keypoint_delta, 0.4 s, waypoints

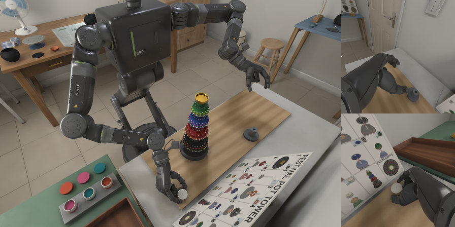R 38 707 244, 66 70 -27, -38 0 -92, 28, tips 15 17 124, 15 76 125, 6 43 74, -10 41 66, -22 39 60. L 404 519 654, 19 67 -72, -97 0 -26, 70, tips 15 -4 125, 24 -89 126, 6 -89 126, -10 -40 66, -21 -39 59. Base. Camera 1515, 0 73 68, 100 1 0

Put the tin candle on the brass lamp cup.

R501500501496500489503499507t500506500i500492500m500500500r500500500l500500500 L500500500t500500500i500500500m500499500r500500500l500499499 B500500500
